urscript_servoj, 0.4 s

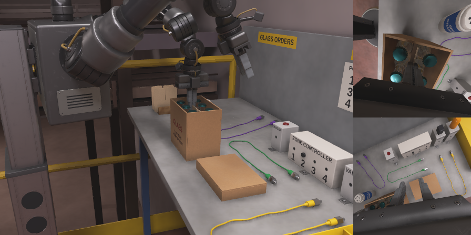R joints 146 42 -124 126 -74 10 5, 495 -333 321, 41 -13 -90, -31 -95 0, 35. L joints 115 -14 -110 89 -64 24 95, 452 -88 157, 1 0 -100, 99 -16 1, 2. Torso joints 749. Base. Camera -98 -1064 504, 42 84 -33, 89 -45 0
servoj([2.5440, 0.7267, -2.1705, 2.1935, -1.2993, 0.1810, 0.0807]) # right
rq_move(174) # right
servoj([1.9990, -0.2443, -1.9181, 1.5475, -1.1211, 0.4170, 1.6557]) # left
rq_move(250) # left
set_torso([0.749])
set_base([0.000, 0.000, 0.0000])

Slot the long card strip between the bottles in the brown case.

servoj([1.9331, -0.2537, -1.9509, 1.5467, -1.1018, 0.3514, 1.6586]) # left
rq_move(255) # left
set_base([0.000, 0.000, 0.0001])
